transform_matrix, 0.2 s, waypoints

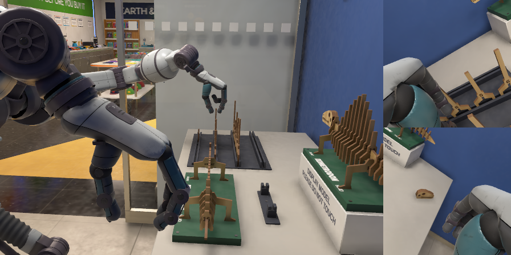R 652 -519 249, 0 -1 -100, 100 0 0, 50, tips 22 23 153, 30 93 155, 6 94 154. L 766 417 190, 6 0 -100, -99 -10 -5, 4, tips 21 -41 153, 24 -75 155, 9 -54 93. Base. Camera 754 -917 489, -6 96 -28, 100 7 1
right matrix: -0.003 1.000 0.001 0.652 1.000 0.003 -0.008 -0.519 -0.008 0.001 -1.000 0.249; gripper: 0.050; thumb: 0.022 0.023 0.153; index: 0.030 0.093 0.155; middle: 0.006 0.094 0.154
left matrix: 0.098 -0.994 0.055 0.766 -0.995 -0.098 0.001 0.417 0.005 -0.055 -0.998 0.190; gripper: 0.004; thumb: 0.021 -0.041 0.153; index: 0.024 -0.075 0.155; middle: 0.009 -0.054 0.093
base: 0.000 0.000 0.000

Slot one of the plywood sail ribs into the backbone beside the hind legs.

right matrix: -0.002 1.000 0.001 0.652 1.000 0.002 -0.009 -0.519 -0.009 0.001 -1.000 0.249; index: 0.030 0.094 0.155
left matrix: 0.192 -0.979 0.062 0.768 -0.981 -0.192 0.011 0.470 0.002 -0.063 -0.998 0.182; middle: 0.008 -0.054 0.093
